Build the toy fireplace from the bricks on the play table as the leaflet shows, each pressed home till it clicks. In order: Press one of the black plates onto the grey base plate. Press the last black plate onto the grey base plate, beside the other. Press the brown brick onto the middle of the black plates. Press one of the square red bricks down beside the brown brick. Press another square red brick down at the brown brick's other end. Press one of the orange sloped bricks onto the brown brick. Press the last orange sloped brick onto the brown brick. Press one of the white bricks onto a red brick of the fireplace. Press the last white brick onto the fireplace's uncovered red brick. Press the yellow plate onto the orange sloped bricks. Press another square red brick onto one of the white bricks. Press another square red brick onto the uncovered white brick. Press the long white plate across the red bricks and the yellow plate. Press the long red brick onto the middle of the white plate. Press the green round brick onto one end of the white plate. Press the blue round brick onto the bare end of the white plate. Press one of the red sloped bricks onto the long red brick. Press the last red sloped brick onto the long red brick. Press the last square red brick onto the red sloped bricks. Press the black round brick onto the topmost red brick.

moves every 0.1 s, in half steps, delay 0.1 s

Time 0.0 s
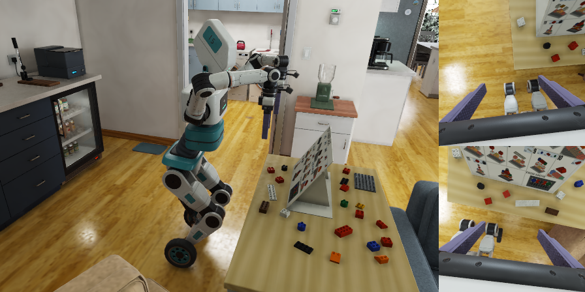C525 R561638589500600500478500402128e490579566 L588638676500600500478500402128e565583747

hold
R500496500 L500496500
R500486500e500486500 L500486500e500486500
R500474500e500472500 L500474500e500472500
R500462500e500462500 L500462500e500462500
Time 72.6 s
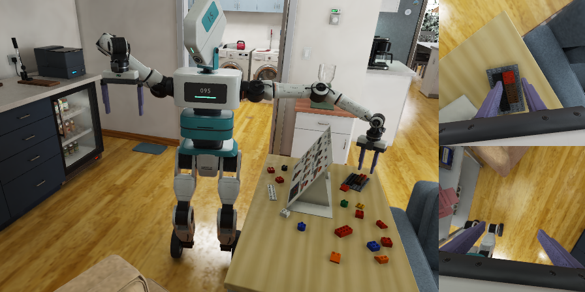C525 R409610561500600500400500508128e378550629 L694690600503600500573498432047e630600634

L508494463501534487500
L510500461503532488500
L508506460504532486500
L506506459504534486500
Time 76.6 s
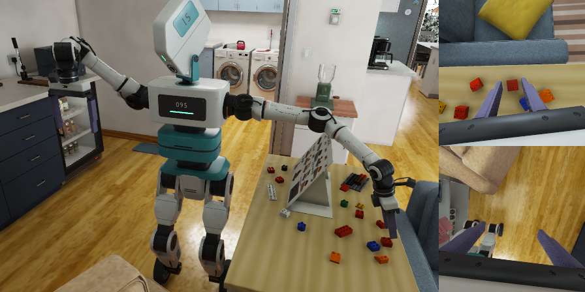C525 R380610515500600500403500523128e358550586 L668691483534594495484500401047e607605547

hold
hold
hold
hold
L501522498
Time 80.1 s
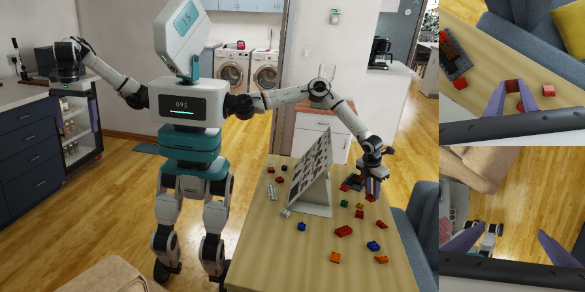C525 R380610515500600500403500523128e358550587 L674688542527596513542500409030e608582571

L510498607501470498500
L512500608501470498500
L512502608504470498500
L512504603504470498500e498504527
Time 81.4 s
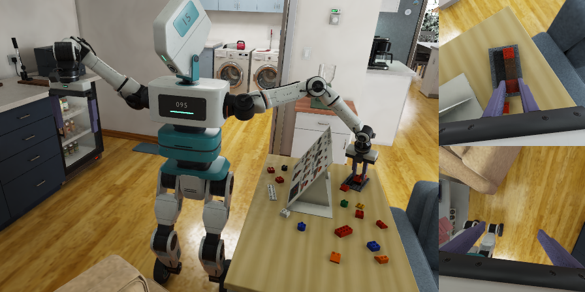C525 R380610515500600500403500523128e358550587 L679691586522594527577500437030e607582581

L499532497
L499528502
L499520502
L500512500
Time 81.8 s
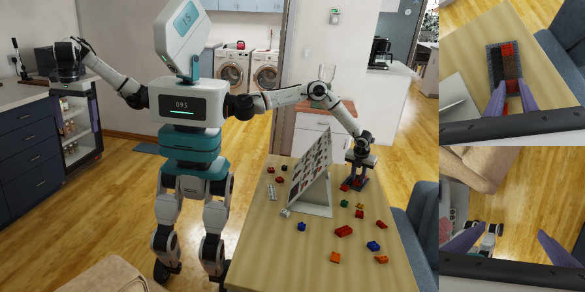C525 R380610515500600500403500523128e358550587 L679697585521594527577500437030e608586580

hold
L500502500
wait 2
L500514500
L500524500
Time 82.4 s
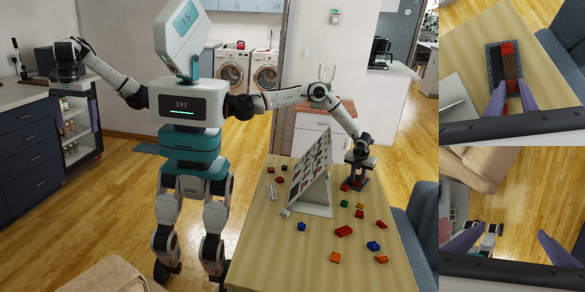C525 R380610515500600500403500523128e358550587 L679699586522594527577500437030e608587579

L500530500
L500530500
L498528499
L498526499499500502500
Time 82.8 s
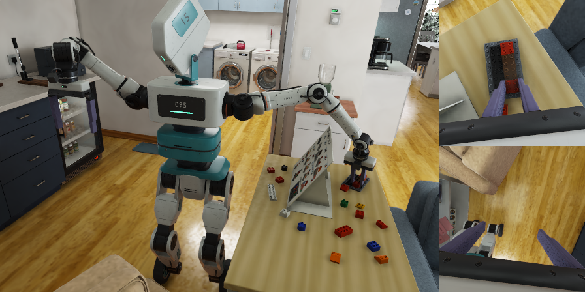C525 R379610515500600500403500523128e358550587 L679700586522594527577499437031e609588579

L498514499
L498502499
L498498499
hold
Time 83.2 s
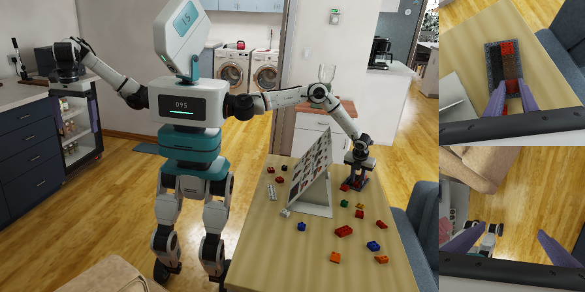C525 R380610515500600500403500523128e359550587 L679700586522594527577499437030e608587579

hold
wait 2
L500500500500500500516
hold
hold
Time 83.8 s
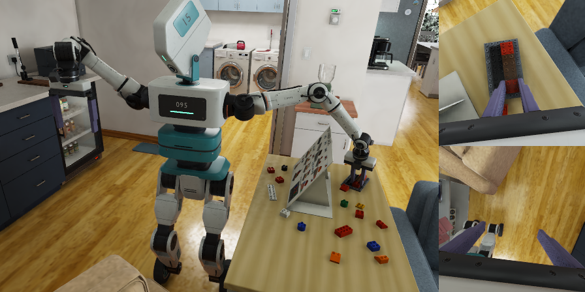C525 R380610515500600500403500523128e358550587 L679700585522594526578500437030e608587579

hold
hold
hold
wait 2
L497476486496496500500
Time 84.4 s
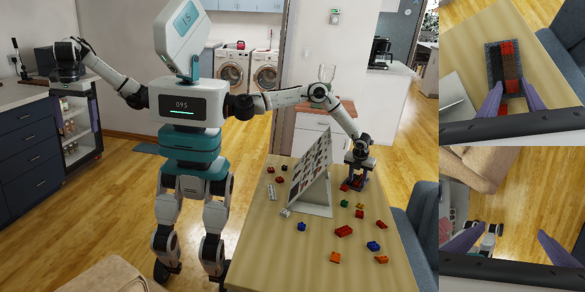C525 R380610515500600500403500523128e358550587 L678700585522594526578500437046e608587579

L493454465491492499500
L486460438487486499500
L481482409482482499500
L478496393481480500500
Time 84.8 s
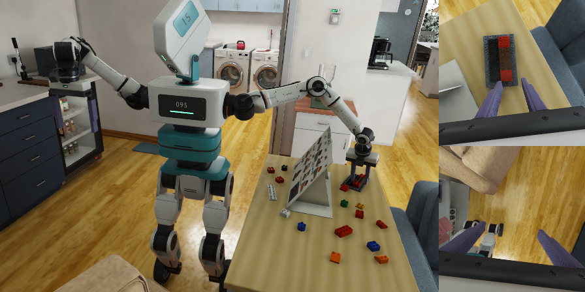C525 R380610515500600500403500523128e358550587 L676692575521596520582494443046e607581580

L477500392481480500500
L477500395481478500500
L478500393481480500500e504508482
L478502393480480502500
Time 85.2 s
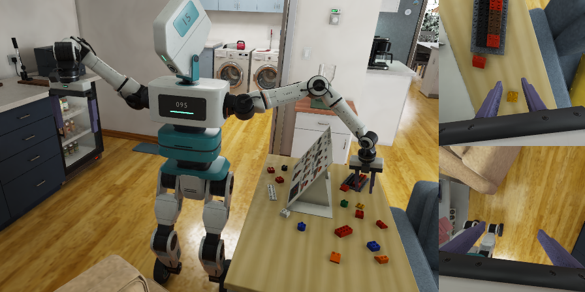C525 R380610515500600500403500523128e358550587 L671692549518598509591487460046e607580573

L477502392480480502500
L478500393482480503500
L478498393482480503500
L478500393481480505500
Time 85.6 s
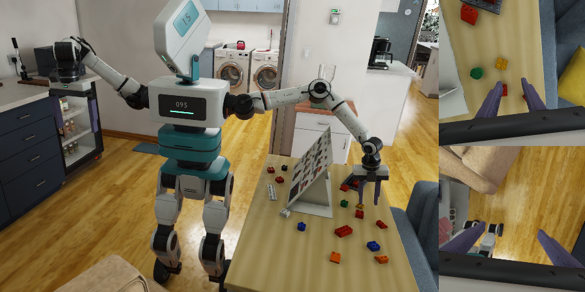C525 R380610515500600500403500523128e358550587 L666692525516599498596484477046e608583567

L477500395481480505500
L478500393481480505500
L478498393482480506500
L478498393482480506500
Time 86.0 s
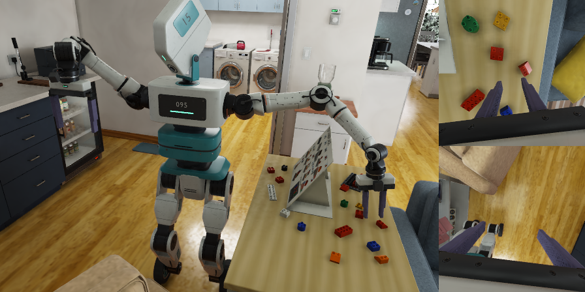C525 R380610515500600500403500523128e358550587 L661692504513598488599486493046e608588562

L478498393482478506500
L478498393481480507500
L478500393481480507500
L477502395481480507500
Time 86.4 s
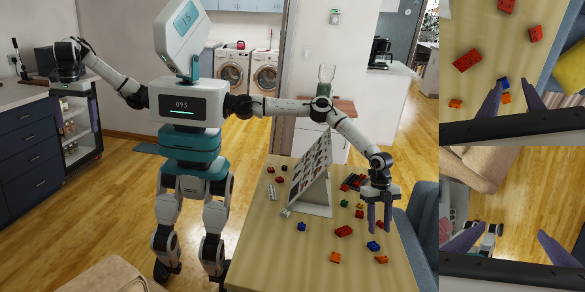C525 R380610515500600500403500523128e358550587 L656691481510597477599492510046e608597554

L479506403484482507500
L486516431487486506500
L492526460491490504500
L499518483495496501500
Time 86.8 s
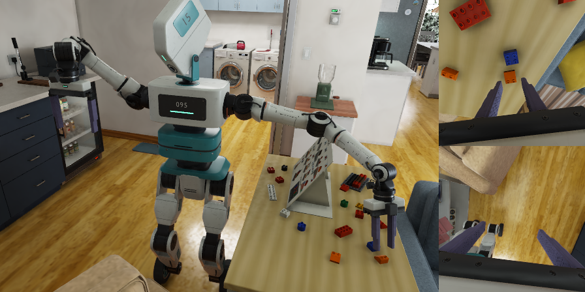C525 R380610515500600500403500523128e358550587 L652694463508594468597499523046e605609544

hold
hold
hold
L500520500
L500538500500500500491
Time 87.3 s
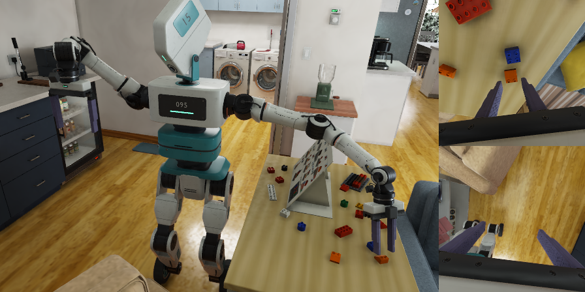C525 R380610515500600500403500523128e358550587 L652695462508594467597500524046e604611543

L498536499
L501522498
L500510500
hold
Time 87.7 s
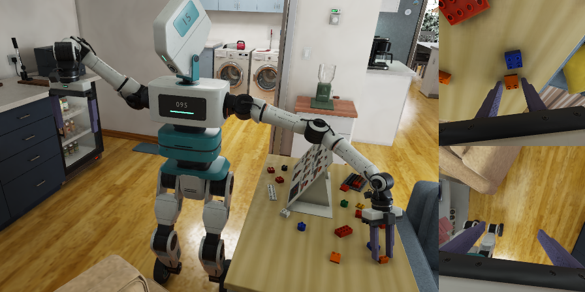C525 R380610515500600500403500523128e358550587 L652702462508594467597500524039e603615540

hold
L500500500500500500463
hold
hold
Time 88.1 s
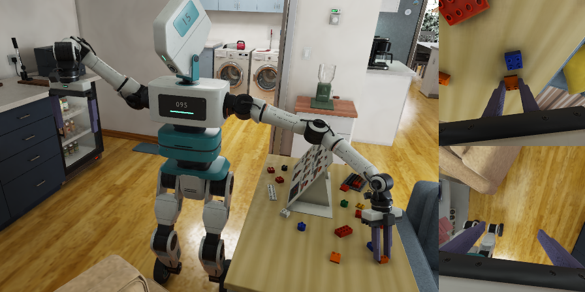C525 R380610515500600500403500523128e358550587 L652703462508594467597500524031e603615541

L500500500
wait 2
L502476508501490503500
L505452522504480505500
L510444541506474506500
L512452554506470509500
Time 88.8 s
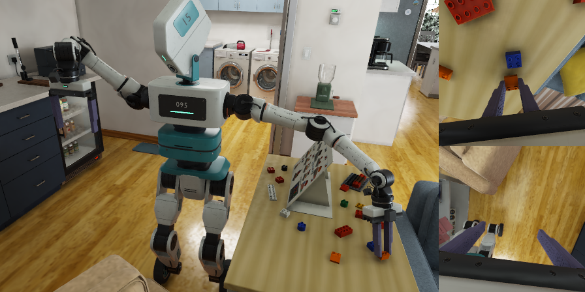C525 R380610515500600500403500523128e358550586 L653698464509594469595501531030e605611543

L515464563506466509500
L517472569506464509500
L516480573506464509500
L517484576508466507500e504460535
